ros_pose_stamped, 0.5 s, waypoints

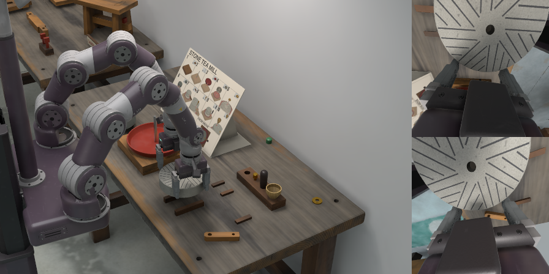R 434 -57 120, 0 1 -100, 100 -1 0, 94. L 437 99 126, -1 -1 -100, -100 1 1, 94. Base. Camera -183 -1551 1395, 34 76 -55, 91 -41 0
right_pose: {position: {x: 0.4339, y: -0.0568, z: 0.1201}, orientation: {x: -0.711, y: -0.703, z: -0.005, w: 0.005}}
right_gripper: {position: 0.0940}
left_pose: {position: {x: 0.4373, y: 0.0987, z: 0.1258}, orientation: {x: 0.704, y: -0.710, z: 0.000, w: 0.008}}
left_gripper: {position: 0.0940}
base: {forward: 0.0000, left: 0.0000, turn_left: 0.000}

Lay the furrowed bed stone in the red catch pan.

right_pose: {position: {x: 0.4369, y: -0.0473, z: 0.2066}, orientation: {x: -0.710, y: -0.704, z: -0.021, w: 0.015}}
left_pose: {position: {x: 0.4380, y: 0.0893, z: 0.2098}, orientation: {x: 0.702, y: -0.712, z: 0.016, w: 0.019}}
base: {forward: 0.0002, left: 0.0002, turn_left: 0.000}
